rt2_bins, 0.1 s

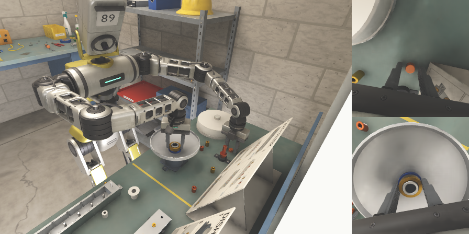R 403 65 99, 0 0 -100, -81 -59 0, 47. L 553 301 20, 0 0 -100, 100 2 0, 34. Base. Camera 824 -459 668, -53 65 -54, 76 65 4

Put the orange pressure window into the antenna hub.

0 128 128 128 128 128 127 117 128 128 128 128 128 128 254 128 128 128
